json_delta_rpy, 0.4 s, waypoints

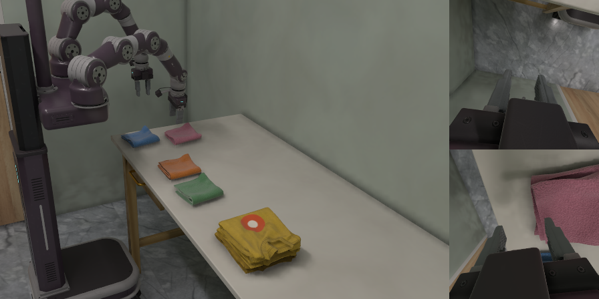R 514 114 853, 0 17 -98, 2 -98 -17, 64. L 431 324 921, 0 0 -100, -100 -2 0, 40. Base. Camera -290 -1797 1648, 44 79 -42, 88 -48 3

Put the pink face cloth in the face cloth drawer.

{"right": {"position": {"x": 2.1, "y": -137.7, "z": -15.8}, "rotation": {"roll": -1.2, "pitch": 0.0, "yaw": 0.1}, "grip": 0.58}, "left": {"position": {"x": 0.0, "y": -0.1, "z": 0.1}}}
